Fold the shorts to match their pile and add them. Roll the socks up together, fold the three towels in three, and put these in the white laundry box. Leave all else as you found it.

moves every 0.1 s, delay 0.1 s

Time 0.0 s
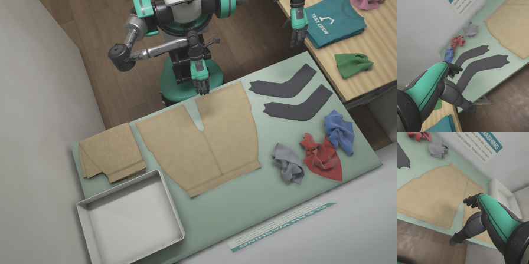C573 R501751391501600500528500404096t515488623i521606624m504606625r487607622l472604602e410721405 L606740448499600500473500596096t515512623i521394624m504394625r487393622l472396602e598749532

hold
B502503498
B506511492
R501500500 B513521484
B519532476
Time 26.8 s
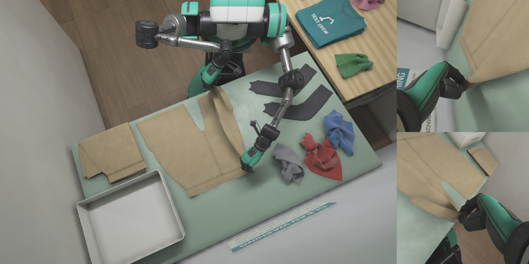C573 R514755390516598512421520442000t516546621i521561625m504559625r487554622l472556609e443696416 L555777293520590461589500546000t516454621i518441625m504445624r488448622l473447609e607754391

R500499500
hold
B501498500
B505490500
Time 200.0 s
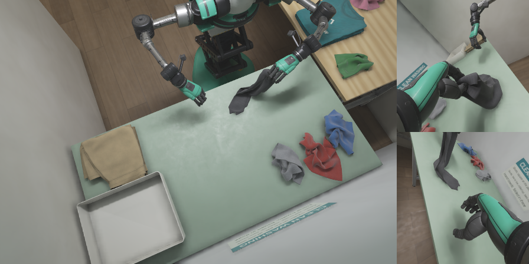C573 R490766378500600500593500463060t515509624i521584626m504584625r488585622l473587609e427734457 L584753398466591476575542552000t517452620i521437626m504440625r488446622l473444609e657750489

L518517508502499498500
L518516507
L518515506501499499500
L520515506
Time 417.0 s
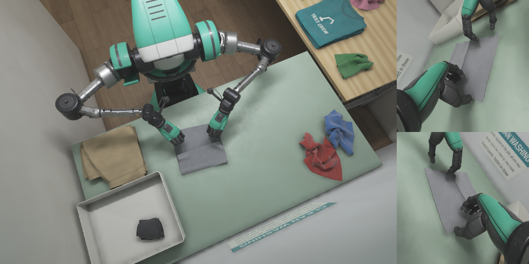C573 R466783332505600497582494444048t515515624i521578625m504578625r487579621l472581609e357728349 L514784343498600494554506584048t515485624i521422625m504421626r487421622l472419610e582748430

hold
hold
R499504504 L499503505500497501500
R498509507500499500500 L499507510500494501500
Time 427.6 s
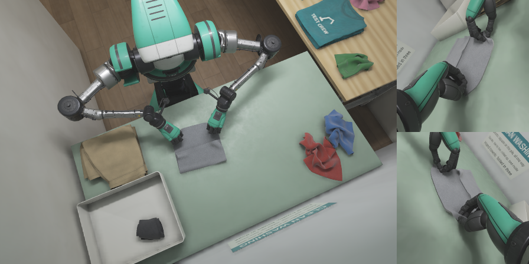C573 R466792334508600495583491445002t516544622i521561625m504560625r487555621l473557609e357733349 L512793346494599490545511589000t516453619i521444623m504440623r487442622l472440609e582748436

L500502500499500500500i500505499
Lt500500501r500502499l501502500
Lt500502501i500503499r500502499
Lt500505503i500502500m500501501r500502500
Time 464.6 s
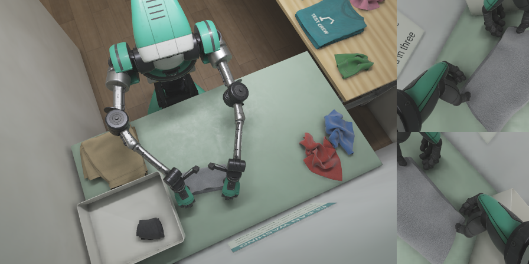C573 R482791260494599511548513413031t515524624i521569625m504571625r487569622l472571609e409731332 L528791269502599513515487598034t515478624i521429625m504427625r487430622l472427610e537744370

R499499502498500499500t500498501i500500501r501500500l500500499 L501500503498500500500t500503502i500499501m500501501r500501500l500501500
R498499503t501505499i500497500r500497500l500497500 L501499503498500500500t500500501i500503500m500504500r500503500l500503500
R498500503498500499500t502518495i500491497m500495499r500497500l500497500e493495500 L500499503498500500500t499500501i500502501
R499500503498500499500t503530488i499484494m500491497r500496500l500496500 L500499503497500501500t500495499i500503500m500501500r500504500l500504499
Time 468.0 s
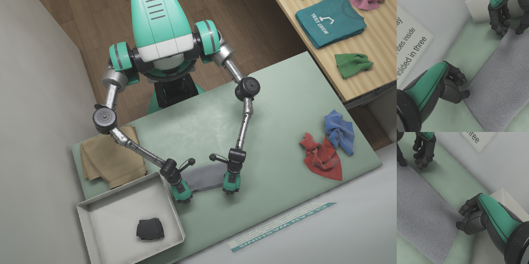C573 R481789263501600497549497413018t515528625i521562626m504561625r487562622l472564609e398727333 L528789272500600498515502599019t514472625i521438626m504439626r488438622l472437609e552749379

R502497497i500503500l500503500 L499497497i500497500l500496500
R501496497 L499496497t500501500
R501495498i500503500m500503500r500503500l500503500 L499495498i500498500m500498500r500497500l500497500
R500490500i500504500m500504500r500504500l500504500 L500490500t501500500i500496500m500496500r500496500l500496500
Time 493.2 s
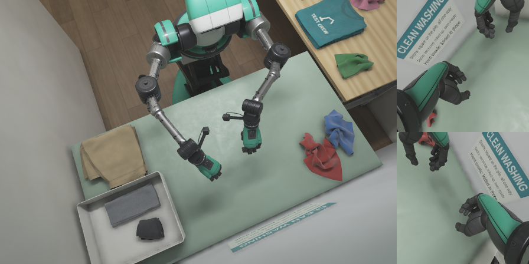C573 R511753290494600503586507450027t515526624i521568625m504568625r487569622l472571609e444720365 L548753316499600507486493599027t515474624i521432625m504432625r487431622l472429610e584726409

B496514506
hold
hold
hold
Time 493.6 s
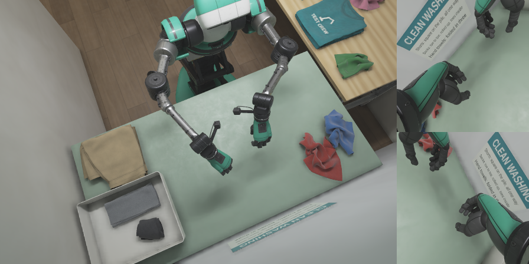C573 R520752294494600503587507452027t515526624i521568625m504568625r487569622l472571609e452720368 L557753321499600507484493598027t515474624i521432625m504432625r487431622l472429610e591726415

hold
hold
L501499501
hold
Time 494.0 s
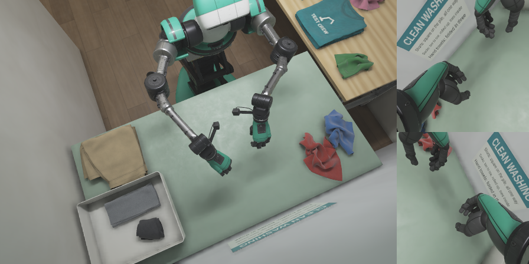C573 R519753294494600503587507452027t515526624i521568625m504568625r487569622l472571609e451720368 L556753321499600507484493598027t515474624i521432625m504432625r487431622l472429610e591726415

R500500500
hold
hold
R502498510499503499500t500499500i500501500m500501500r500501500 L519501508499500500500t500501500i500499500m500499500r500499500l500499500
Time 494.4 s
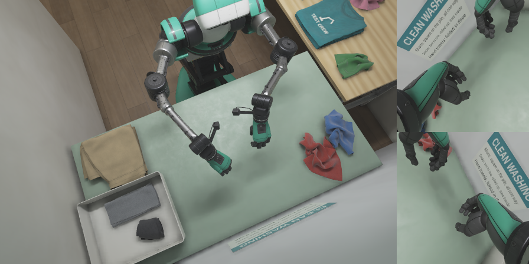C573 R519753294494600503587507452027t515526624i521568625m504568625r487569622l472571609e451720368 L556753321499600507484493598027t515474624i521432625m504432625r487431622l472429610e591726415

R503496520499506499500t500494500i500506500m500506500r500506500l500506500 L537504514497501500500t500506500i500494500m500494500r500494500l500494500
R504495526499508499500m500506500 L548505518497501500500
R505494527499508498500t500495500 L548505519497501500500
R503496526499508498500 L547505519497501499500e537508527
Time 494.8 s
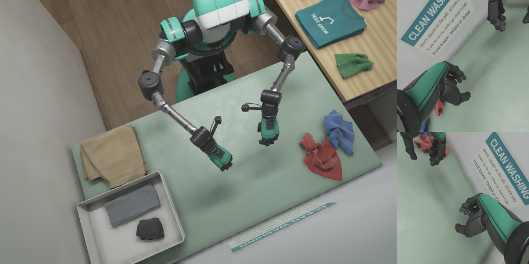C573 R520752299495600503584506447034t515523624i521571625m504572625r487572622l472574609e444720370 L566754324499600504485495599034t515477624i521428625m504428625r487428622l472426610e602730420

R502496525499508498500 L546505518497501499500e534506528
R503496525499508498500 L546505517498501500500
R504496525499508499500 L547506518498501500500
R504495524499508499500e489492507 L547505518497501500500
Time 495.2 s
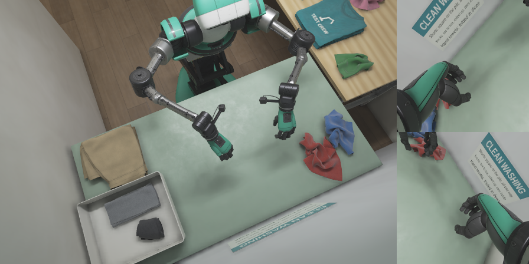C573 R521750310498600500577502436040t515519624i521574625m504574625r487575622l472577609e435718373 L587757332500600500486500599039t515480624i521426625m504426625r487425622l472423610e616733432

R504495525499508499500 L546505518497501499500
R504495525499508498500 L546504518498501499500
R504496525499508498500 L546505518498502500500
R503496524499508499500 L546506517497502500500
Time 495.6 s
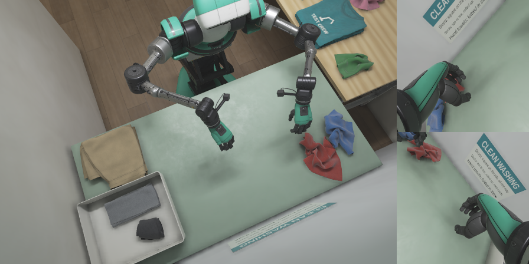C573 R523748320500600498569499427040t515519624i521574625m504574625r487575622l472577609e430716375 L606759340501600496488504599039t515480624i521426625m504426625r487425622l472423610e626737444

R504495525499508499500 L547506517497501500500e514503529
R504496525499508499500 L546505518497501499500
R503496523499507499500 L543504517
R502497515500504499500 L527502511498500500500
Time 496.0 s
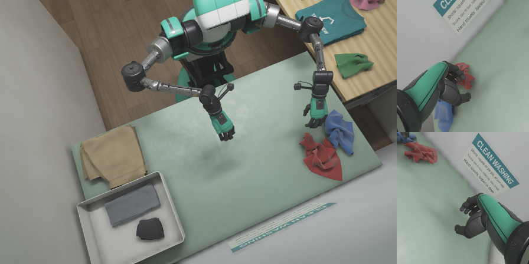C573 R525747329502600497561496421040t515519624i521574625m504574625r487575622l472577609e428714377 L623761346501600492489508599039t515480624i521426625m504426625r487425622l472423610e631739456

L511501504499500500500
hold
R499500499500500500500
hold
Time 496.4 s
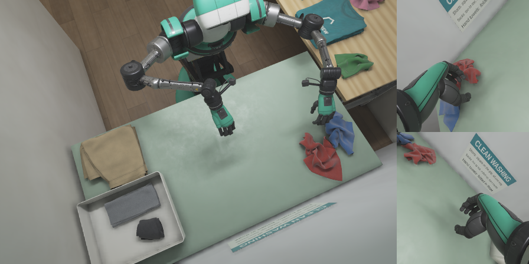C573 R525746334503600496556495418040t515519624i521574625m504574625r487575622l472577609e427714378 L633762350501599490490510599039t515480624i521426625m504426625r487425622l472423610e633740460

hold
L499504497496496499500t500502500i500498500m500498500r500498500l500498500
L498509494492491497500t500503500m500497500l500497500
L497513494490489496500i500498500r500498500
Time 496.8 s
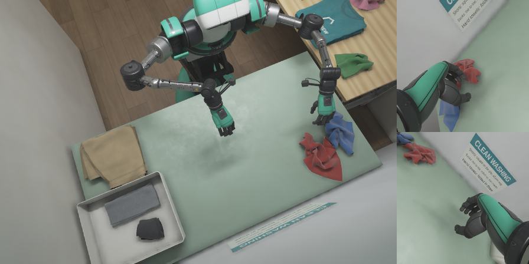C573 R525746334503600496556495418040t515519624i521574625m504574625r487575622l472577609e427714378 L633762349502599488488512599040t515481624i521425625m504425625r487425622l472423610e633740460

L497513494490489496500m500499500
L497513494490489496500
L497513493489490496500
L497514494489490496500
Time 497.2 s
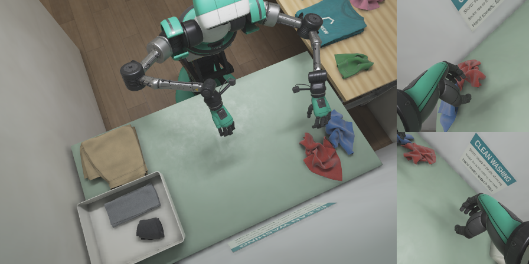C573 R525746334503600496556495418040t515519624i521574625m504574625r487575622l472577609e427714378 L632767346509597477476525594044t515483624i521424625m504423625r487423622l472421610e633743463

L498513494490489496500
L498513494490489496500
L499514494489490496500
L499515494489490496500e497512496
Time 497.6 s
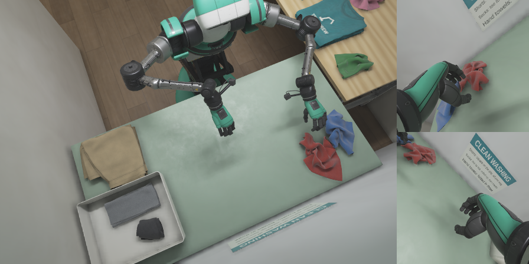C573 R525746334503600496556495418040t515519624i521574625m504574625r487575622l472577609e427714378 L632772343519592465464539585044t515483624i521424625m504423625r487423622l472421610e633748464

Re500495502 L500514495490489496500
L500514495490489496500
L500515495490490497500
L501515495494493498500
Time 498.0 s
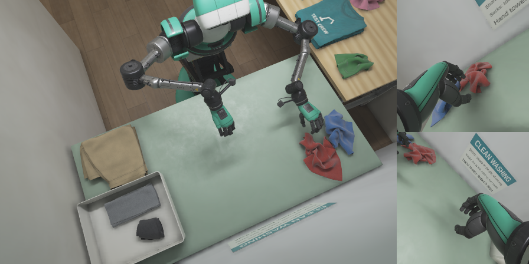C573 R525746334503600496556495418040t515519624i521574625m504574625r487575622l472577609e427713378 L632779340532583455454555570044t515483624i521423625m504423625r487423622l472421610e631753461

L502515494
L503514494
L502514495
L501509497
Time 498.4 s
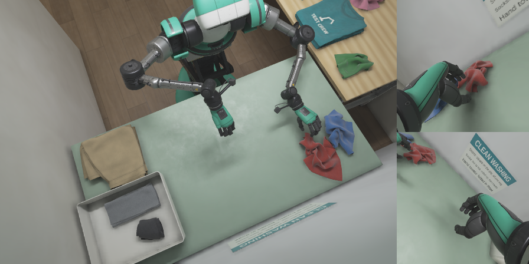C573 R525746334503600496556495418040t515519624i521574625m504574625r487575622l472577609e427713378 L633785337536580453451559564044t515483624i521423625m504423625r487423622l472421610e629758459

hold
hold
hold
L502500498499500499500m500501500l501501500
L503500495t500499500m500501500r500501500
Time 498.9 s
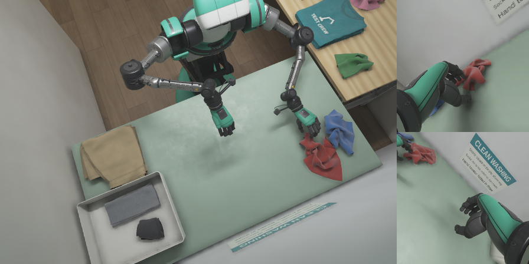C573 R525746334503600496556495418040t515519624i521574625m504574625r487575622l472577609e427713378 L633787337536580453451559564044t515483624i521423625m504423625r487423622l472421610e628759458

L504501494i500501500l500501500
L504500494i500500501l500501500
L504501494499500500500t501495500i500502500m500501500
L504500494t500497500i500503500m500503500r500502500l500501500
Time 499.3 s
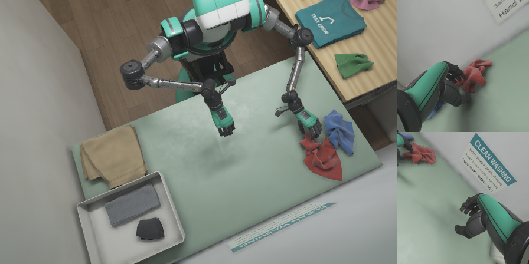C573 R525746334503600496556495418040t515519624i521574625m504574625r487575622l472577609e427713378 L635788335537580452452560563043t515482624i521424625m504424625r487424622l473422610e628759456

L504500496499500499500t500496500m500501500r500506500l500506500
L502499498t501489498i500507499m500504499r500507500l500507500
L501500499499500499500t502477494i500513497m500507498r500506500l500506500
L501500499498500499500t503470490i499517496m500510498r500504500l500504500
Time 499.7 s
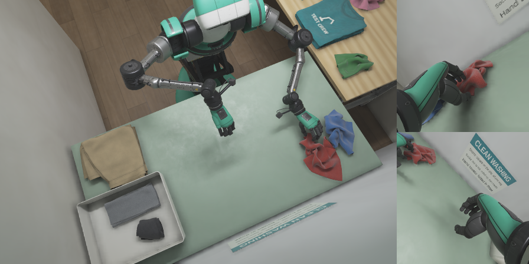C573 R525746334503600496556495418040t515519624i521574625m504574625r487575622l472577609e427713378 L636788332537579451452561563034t515476624i521428625m504426625r487429622l472427610e627760455

L501500499t502479492m500508498r500504500l500504500
L500500499499500499500t500494498i500505499m500505499r500505500l500505500
L500500499499500499500t500501501i500503500m500501501r500505500l500505500
Lt499504502i500502500r500504500l500504500
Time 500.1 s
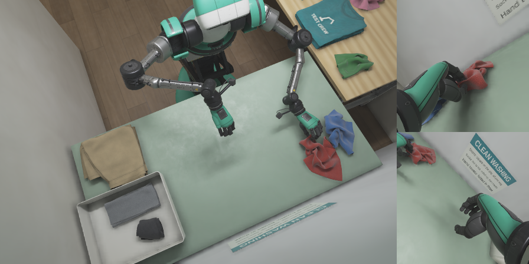C573 R525746334503600496556495418040t515519624i521574625m504574625r487575622l472577609e427713378 L637788332538578450453563562004t517456619i520438623m504436623r487434622l472432610e627760455

Lt499506503i500501501r500503500l500503500
Lt499506503m500500501
Lt500506502i500499501m500499501r500499500l500499500
L500499500t500508502i500496501m500498501r500495500l500496500
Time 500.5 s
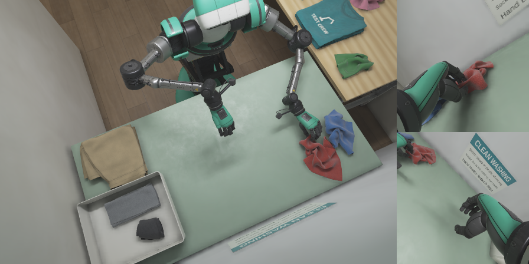C573 R525746334503600496556495418040t515519624i521574625m504574625r487575622l472577609e427713378 L637788332539577449453564561010t516463622i521438625m504436624r487439622l472437610e627760455

Lt500509502i500494501m500497501r500493500l500493500
Lt499507501
Lm500498500
Lt500502500
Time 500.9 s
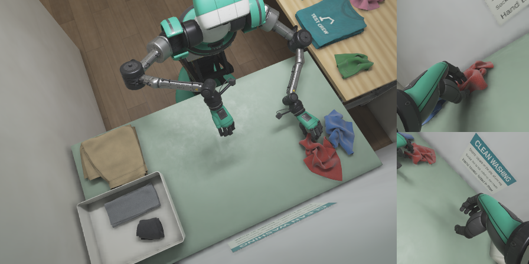C573 R525746334503600496556495418040t515519624i521574625m504574625r487575622l472577609e427713378 L637788332539577449453564561023t515472625i521433626m504433626r487433622l472431610e627760455

hold
Lt500499500i500502500r500502500l500502500
Lt500498500r500503500l500503500
L500499500t500493499i500504499m500502500r500506500l500506500
Lt501489497i500506498m500503499r500505500l500505500
Lt501487496i500507498m500504499r500504500l500504500
